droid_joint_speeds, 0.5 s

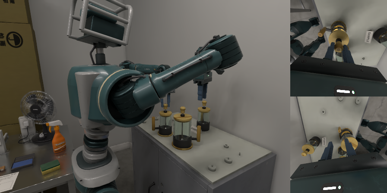R joints 119 26 -107 87 -64 88 125, 486 -108 282, 0 0 -100, -93 -36 0, 37. L joints 101 39 -95 108 -77 84 -45, 421 112 196, -3 -11 -99, 92 -39 1, 26. Torso joints 483. Base. Camera -146 -695 487, 46 86 -23, 88 -48 -2

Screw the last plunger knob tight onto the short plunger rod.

[0.00, 0.00, 0.00, 0.00, 0.00, 0.01, 0.00, 0.66, -0.07, 0.00, 0.09, -0.01, -0.03, 0.05, -2.06, 1.00, -0.003, 0.000, 0.000, 0.000]
